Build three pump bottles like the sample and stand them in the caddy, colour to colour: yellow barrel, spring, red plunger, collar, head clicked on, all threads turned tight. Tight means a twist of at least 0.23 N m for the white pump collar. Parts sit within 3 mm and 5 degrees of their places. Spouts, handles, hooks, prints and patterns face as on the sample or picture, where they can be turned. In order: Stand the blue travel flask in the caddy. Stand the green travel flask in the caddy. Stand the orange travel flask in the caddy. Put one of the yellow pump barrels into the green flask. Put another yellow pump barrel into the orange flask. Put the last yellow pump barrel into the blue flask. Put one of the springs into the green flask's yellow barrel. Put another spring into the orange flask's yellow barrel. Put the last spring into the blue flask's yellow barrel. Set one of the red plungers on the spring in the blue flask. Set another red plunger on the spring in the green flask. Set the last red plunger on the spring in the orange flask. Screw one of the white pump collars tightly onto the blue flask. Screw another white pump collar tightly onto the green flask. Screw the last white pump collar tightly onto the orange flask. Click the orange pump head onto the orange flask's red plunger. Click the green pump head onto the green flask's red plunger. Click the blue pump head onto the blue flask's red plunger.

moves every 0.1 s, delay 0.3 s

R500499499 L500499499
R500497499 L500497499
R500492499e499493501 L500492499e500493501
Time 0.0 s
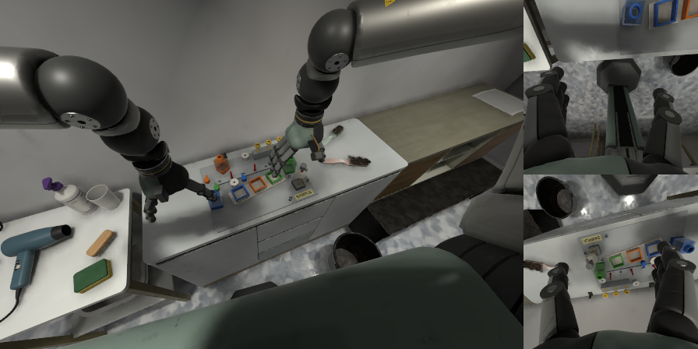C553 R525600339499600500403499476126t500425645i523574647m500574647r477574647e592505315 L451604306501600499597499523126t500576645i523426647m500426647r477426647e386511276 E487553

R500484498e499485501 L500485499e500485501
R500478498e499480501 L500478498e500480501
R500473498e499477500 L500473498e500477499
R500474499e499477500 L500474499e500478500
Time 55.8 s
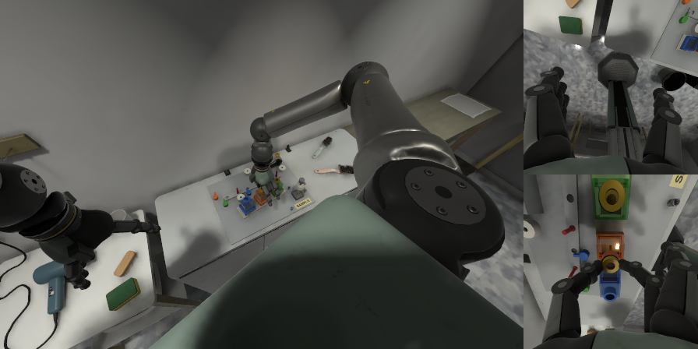C553 R499670360500600500565500424020t500480644i523578645m500518646r477578645e560555358 L424604278501600500578500563126t500576645i523426647m500426647r477426647e378511223 E461553

Rt500499500m500501500
Rt500496500i500502499m500503500r500502499
Rt500492500i500509496m500507500r500509495
R501497499t500494500i500513493m500507500r500514492
R501490499i500517490m500505500r500518488
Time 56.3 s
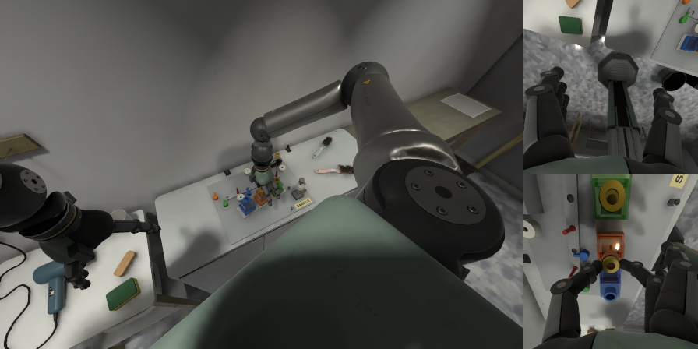C553 R499670360500600500565500424023t500479644i523578645m500520646r477578645e560555357 L424604278501600500578500563126t500576645i523426647m500426647r477426647e378511223 E461553

R501484501i500516490m500502500r500515490
R504479512i500512491r500511492
R509478526i500508494r500507495
R515483542e508490498
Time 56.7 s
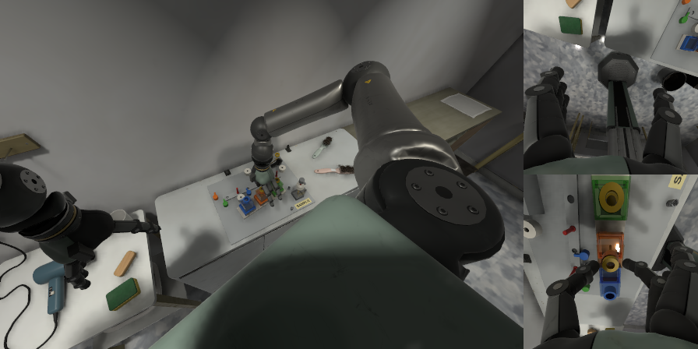C553 R500666360500600500565500424036t500473644i523594636m500526646r477595635e562554357 L424604278501600500578500563126t500576645i523426647m500426647r477426647e378511223 E461553

R519492553e502492500
R521498558r500501499
R521502559
R521506557
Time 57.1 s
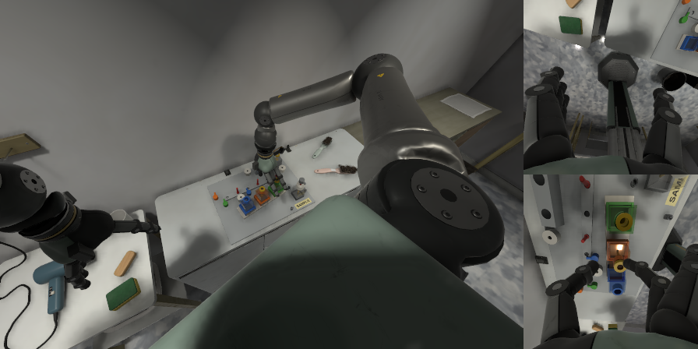C553 R506660378500600500565500424036t500473644i523603629m500526646r477601630e566550357 L424604278501600500578499563126t500576645i523426647m500426647r477426647e378511223 E461553

R520509556
R518512549
R515513541
R510513527
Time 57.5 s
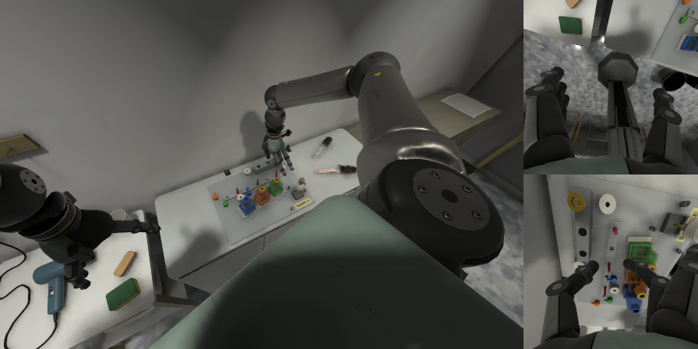C553 R514662400500600499565500424036t500473644i523602629m500526646r477601630e560552358 L424604278501600500578500563126t500576645i523426647m500426647r477426647e378511223 E461553

R505512515
R503507504
R501503499
hold
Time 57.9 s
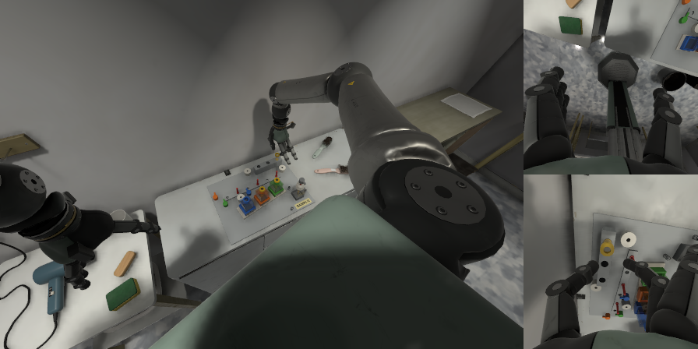C553 R519669416500600500566500425036t500473644i523602629m500526646r477601630e550558358 L424604278501600500578500563126t500576645i523426647m500426647r477426647e378511222 E461553

R500499498
hold
hold
hold
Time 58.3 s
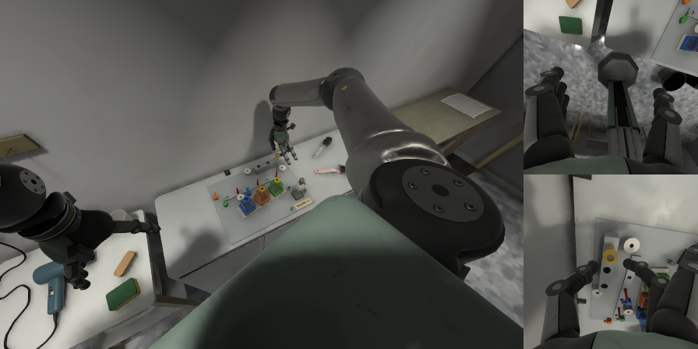C553 R520670417500600500566500424036t500473644i523602629m500526646r477601630e549559359 L424604278501600500578500563126t500576645i523426647m500426647r477426647e378511223 E461553

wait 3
R500504499
R501509499
R500510498
R500509498t500501500m500499500
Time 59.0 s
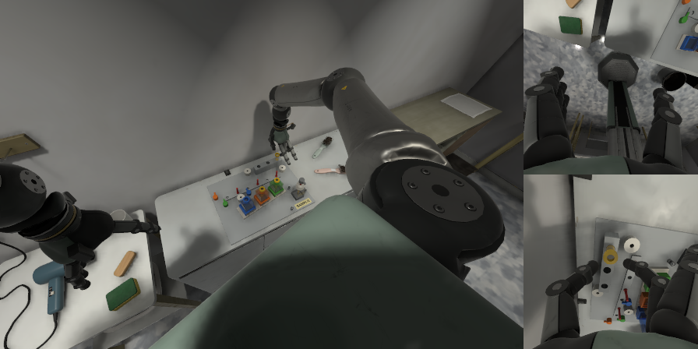C553 R519670417500600500565500424036t500473644i523602629m500526646r477601630e549560358 L424604278501600500578500563126t500576645i523426647m500426647r477426647e378511223 E461553

R500506498t500504500m500495500
R500502498t500508500m500492500
R500500498t500504500m500496500
Rt500503500i500499501m500495499r500500499
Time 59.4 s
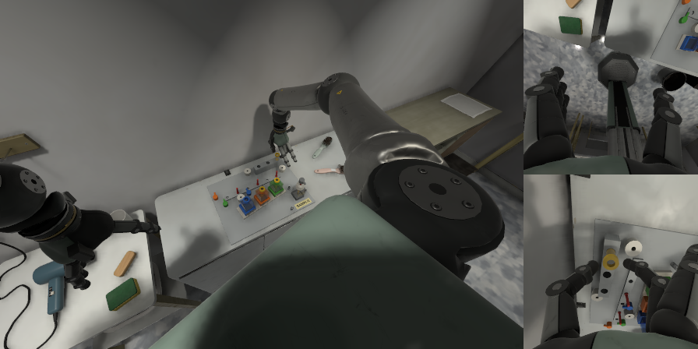C553 R520675417500600500566500424034t500474644i523602629m500525646r477601630e547563358 L424604278501600500578500563126t500576645i523426647m500426647r477426647e378511223 E461553

Rt500500501i500500499m500499500r500501499
Rt500503500m500496500
Rt500504500
Rt500503500m500499500
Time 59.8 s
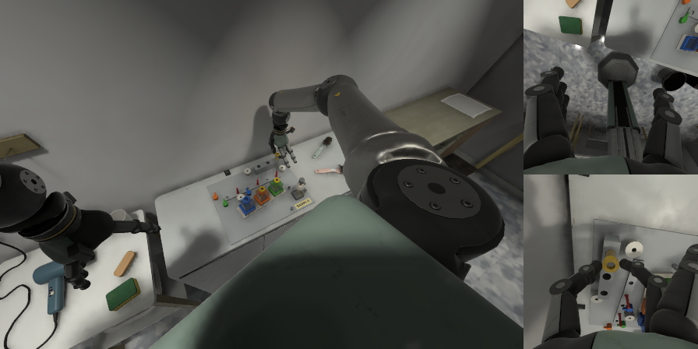C553 R520676417500600500565500424024t500478644i523602630m500520646r477600631e547563358 L424604278501600500578500563126t500576645i523426647m500426647r477426647e378511223 E461553

Rt500503499i500503497m500495498r500502498
Rt500505498i500501499m500490496r500499501
Rt500507497i500497502m500487495r500495504
Ri500495504r500493505
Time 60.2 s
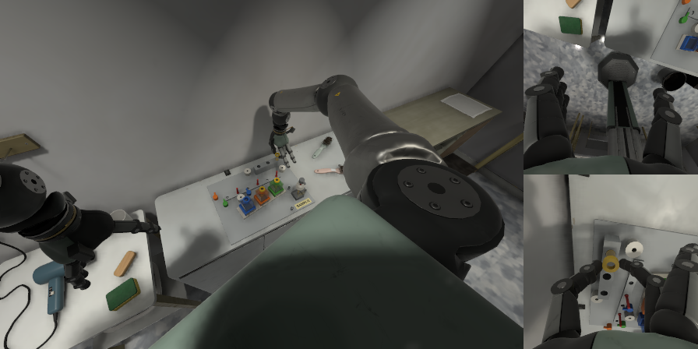C553 R520676417500600500565500424023t500479645i523598633m500520647r477600631e547563358 L424604278501600500578500563126t500576645i523426647m500426647r477426647e378511223 E461553

R500497498t500508497i500495504m500488496r500493506
R500490498i500497502r500493505
R500482498i500498501r500493504
R500471498i500498501r500493504
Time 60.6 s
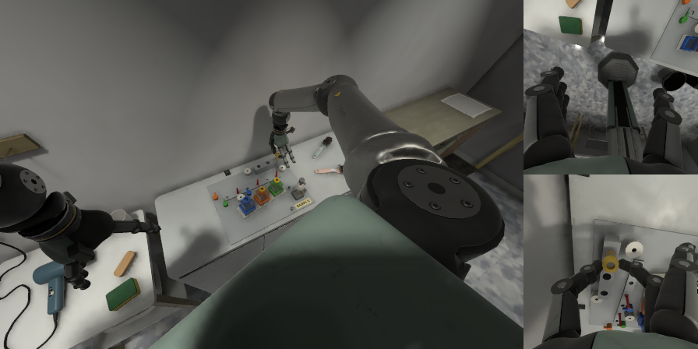C553 R520676417500600500565500424020t500480644i523592638m500518646r477594636e547563358 L424604278501600500578500563126t500576645i523426647m500426647r477426647e378511223 E461553

R498463496i500497502r500495503
R492462483i500495503r500493504
R484467468
R478474456
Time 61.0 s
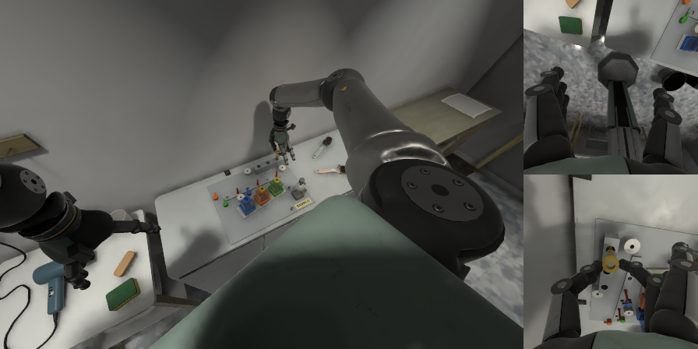C553 R520667417500600500565500424020t500480644i523589640m500518646r477586641e552556358 L424604278501600500578500563126t500576645i523426647m500426647r477426647e378511222 E461553

R473479448
R470483444i500498501
R470486442
R470488442
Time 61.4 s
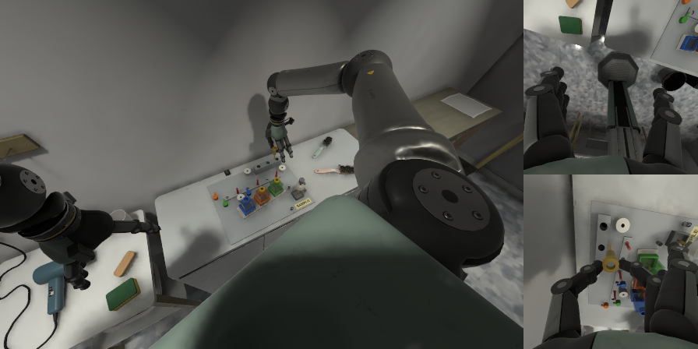C553 R512654403500600501565501424020t500480644i523585642m500518646r477581644e562548357 L424604278501600500578500563126t500576645i523426647m500426647r477426647e378511223 E461553

R470490442i500498501r500499500
R469492441
R470494443
R472497447i500498501r500498501e471499504
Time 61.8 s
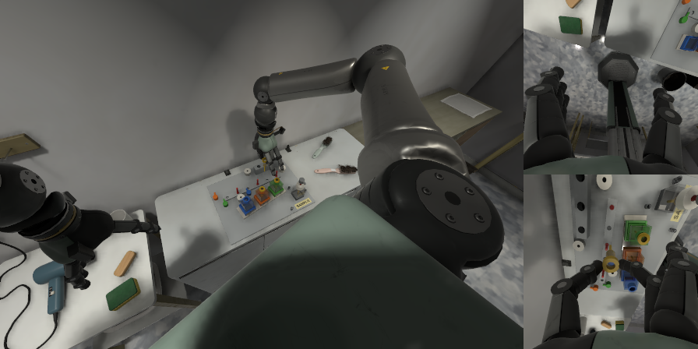C553 R499648378500600501565501424020t500480644i523583643m500518646r477580644e563547357 L424604278501600500578500563126t500576645i523426647m500426647r477426647e378511223 E461553

R477499454
R484502467
R491505481
R496505491
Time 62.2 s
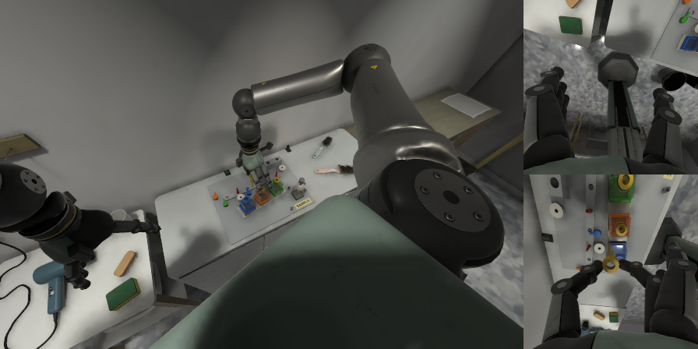C553 R486647353500600501565501424020t500480644i523581644m500518646r477578645e553547359 L424604278501600500578500563126t500576645i523426647m500426647r477426647e378511223 E461553

R499503497
R500502499500500500500
hold
hold
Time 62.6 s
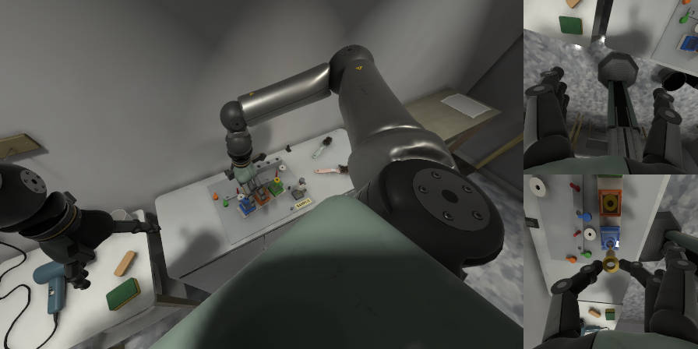C553 R483649348500600500565500424020t500480644i523581644m500518646r477577646e549548359 L424604278501600500578499563126t500576645i523426647m500426647r477426647e378511223 E461553

R501499499
hold
hold
hold
R500505499
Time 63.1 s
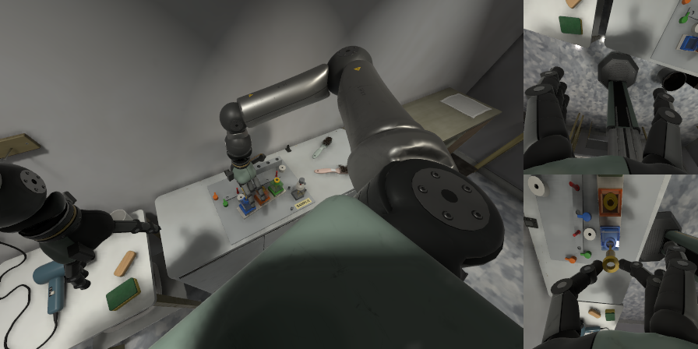C553 R483649348500600500565500424020t500480644i523581644m500518646r477577646e549549359 L424604278501600500578499563126t500576645i523426647m500426647r477426647e378511223 E461553

R500512499
R500519499
R500522499
R500520499
R500515499
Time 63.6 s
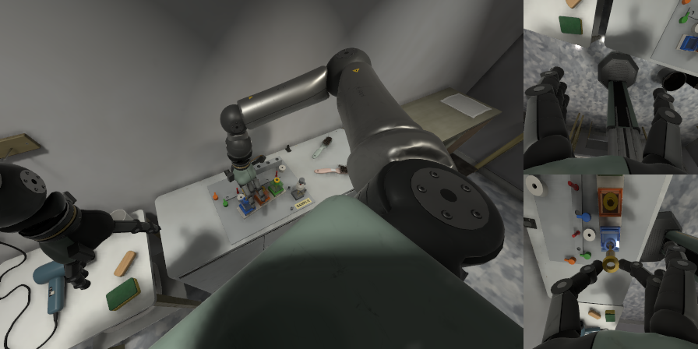C553 R483653348500600500565500424020t500480644i523581644m500518646r477577646e548551359 L424604278501600500578499563126t500576645i523426647m500426647r477426647e378511223 E461553

R500511499
R501509498
R501512498
R500516499
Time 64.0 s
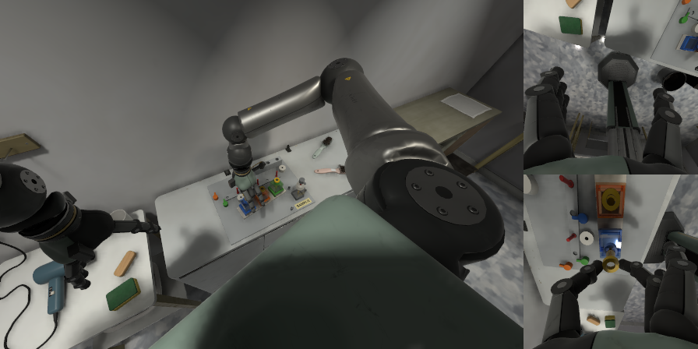C553 R483661348500600500565500424020t500480644i523581644m500518646r477577646e546555359 L424604278501600500578500563126t500576645i523426647m500426647r477426647e378511223 E461553

R500515499
R501510499e495503500
R500505499
R500502499
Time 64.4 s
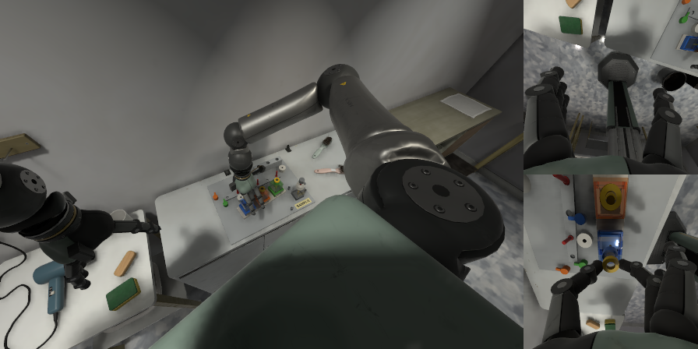C553 R483667348500600500565500424020t500480644i523581644m500518646r477577646e545559359 L424604278501600500578499563126t500576645i523426647m500426647r477426647e378511223 E461553

hold
hold
R500500499
hold
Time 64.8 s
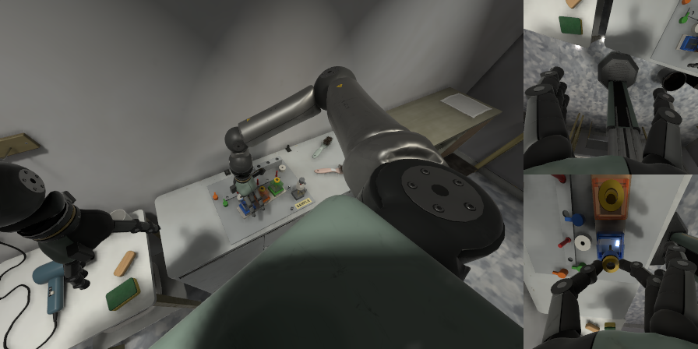C553 R483670348500600500565500424020t500480644i523581644m500518646r477577646e544559359 L424604278501600500578499563126t500576645i523426647m500426647r477426647e378511223 E461553

Rt500505498m500491497
R501498499t500502499m500497499
Rt500499500m500501500
hold
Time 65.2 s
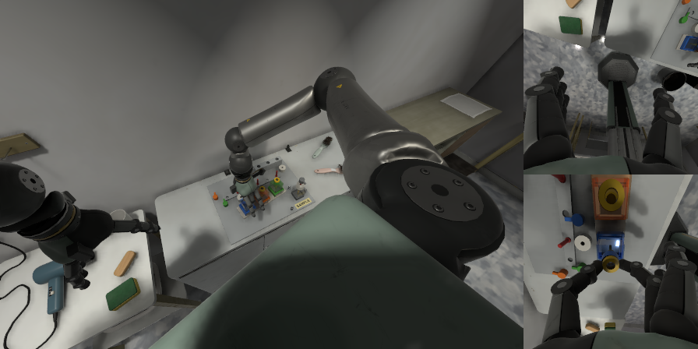C553 R483670348500600500565500424020t500480644i523581644m500518646r477577646e544559359 L424604278501600500578499563126t500576645i523426647m500426647r477426647e378511223 E461553

Rt500499500m500501500
Rt500499500
Rt500497500m500503500
Rt500494500i500507496m500505500r500508496
R500497498i500513492r500514492
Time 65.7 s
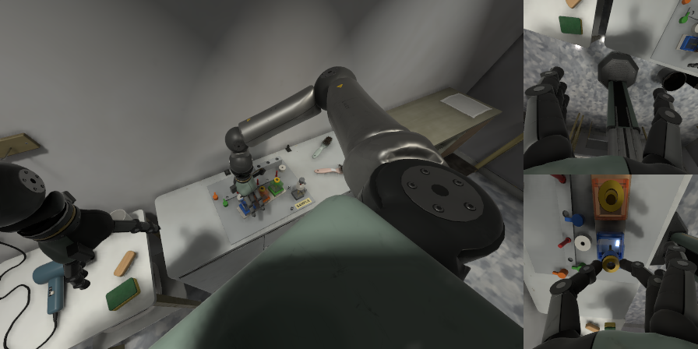C553 R483669348500600500565500424024t500478644i523581644m500520646r477577646e545559359 L424604278501600500578499563126t500576645i523426647m500426647r477426647e378511223 E461553

R500490499i500517489r500514492
R503484499t500501501i500517488m500499501r500519486
R515481499500503499500t500504501m500496501
R529482499500506498500
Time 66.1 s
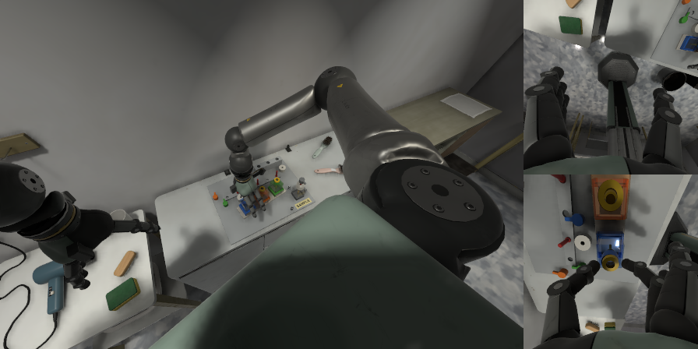C553 R483668348500600500565500424033t500473644i523592638m500525646r477588640e545558359 L424604278501600500578499563126t500576645i523426647m500426647r477426647e378511223 E461553

R544489499500509498500t500505500m500495500
R555500499500510498500t500504499i500502498m500494498r500501500
R558509499500511497500t500502500m500498500r500501500
R558516499500511497500i500503497e542503487
